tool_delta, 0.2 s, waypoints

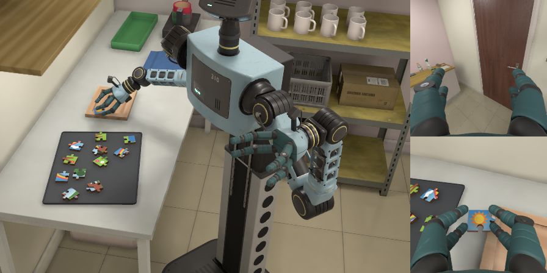R -383 1301 1901, -79 59 -18, -22 0 97, 34, tips 19 -25 131, 19 25 131, -19 28 131, -19 -28 131. L 137 753 913, -84 7 -53, -52 12 85, 112, tips 19 66 131, 19 -66 131, -19 -66 131, -19 66 131. Base. Camera 1381, 3 60 80, 100 -4 0

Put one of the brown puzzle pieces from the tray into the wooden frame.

R495548507480500515500t500500500i500500500m500483495r500514496 L500500500 B500500500
